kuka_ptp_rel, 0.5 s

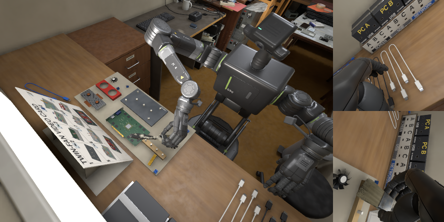R joints 135 37 -115 119 57 -54 20, 564 -105 911, 58 -37 -72, 47 88 -8, 32, tips 15 23 124, 22 71 125, 4 70 125, -12 67 122, -28 68 109. L joints 99 73 -50 133 82 -97 55, 420 282 957, 0 0 -100, -100 0 0, 96, tips 15 12 123, 21 -106 124, 4 -106 125, -13 -107 122, -28 -104 102. Torso joints 143. Base. Camera 829 60 1531, -48 -33 -81, -66 75 9

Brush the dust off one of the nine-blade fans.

R: PTP_REL {A1 -2.47, A2 2.29, A3 -1.60, A4 1.69, A5 -6.76, A6 5.67, A7 -4.38}
R: GRIP(17.3)
R: SET_thumb({thumb_x -1.0, thumb_y -11.2, thumb_z 7.0})
R: SET_index({index_x 0.2, index_y 5.9, index_z 2.1})
R: SET_middle({middle_x -0.4, middle_y 2.6, middle_z 1.0})
R: SET_ring({ring_x -0.7, ring_y 1.4, ring_z 0.2})
L: PTP_REL {A1 0.11, A2 -0.01, A3 0.06, A4 -0.03, A5 0.09, A6 -0.08, A7 -0.02}
